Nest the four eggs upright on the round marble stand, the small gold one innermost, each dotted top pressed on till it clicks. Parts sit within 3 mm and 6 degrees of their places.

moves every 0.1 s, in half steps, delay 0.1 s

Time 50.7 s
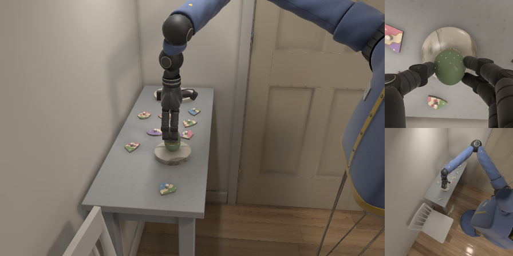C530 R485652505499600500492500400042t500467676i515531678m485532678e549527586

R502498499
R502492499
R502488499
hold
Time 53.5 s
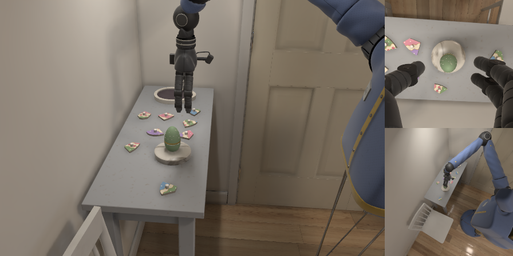C530 R497620505499600500492500400079t500449676i515550678m485550678e563504587

hold
hold
hold
hold
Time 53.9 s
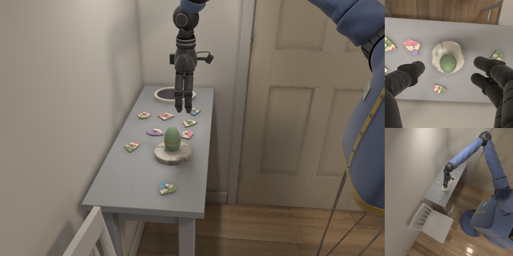C530 R497620504500600500492500400079t500449676i515550678m485550678e563503587

hold
hold
hold
hold
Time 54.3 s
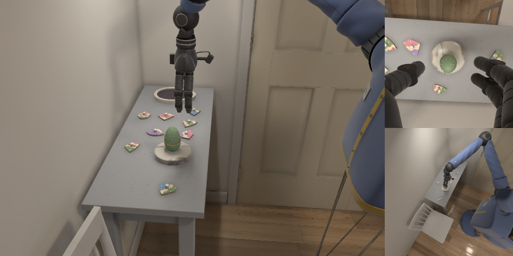C530 R497620504500600500492500400079t500449676i515550678m485550678e563503587

hold
hold
hold
hold
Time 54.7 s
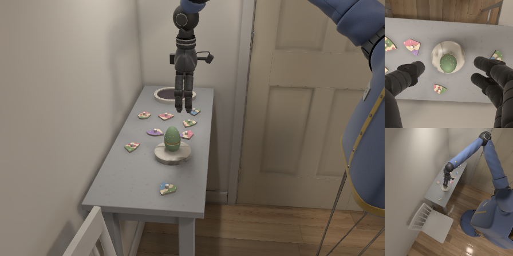C530 R497620504500600500492500400079t500449676i515550678m485550678e563503587

done
